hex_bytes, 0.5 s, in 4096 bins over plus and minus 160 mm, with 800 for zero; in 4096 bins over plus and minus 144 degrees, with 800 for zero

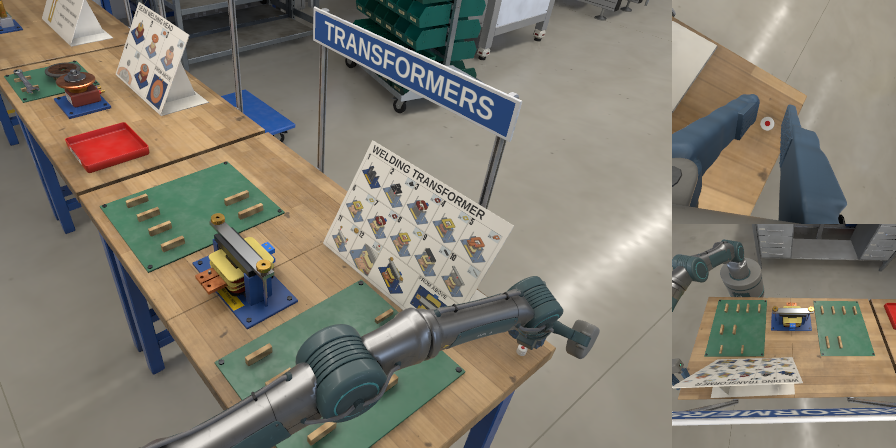R 462 887 717, 37 85 38, 78 -6 -62, 32. Base. Camera 929, 3 63 77, 100 -4 0

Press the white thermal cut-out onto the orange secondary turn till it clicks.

7FE7E2802800800800A4F800800800
